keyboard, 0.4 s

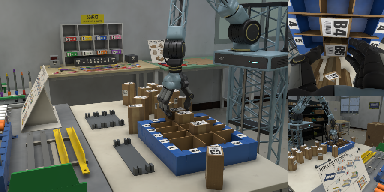R 145 411 1362, 4 100 3, -94 5 -34, 76, tips 0 -50 176, 30 47 178, 0 49 178, -30 44 178. Camera 548, 0 25 97, 100 2 0

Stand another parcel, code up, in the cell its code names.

> a3 r39 w21 x7 index 0 -7 0 middle 0 -7 0 ring 0 -4 0
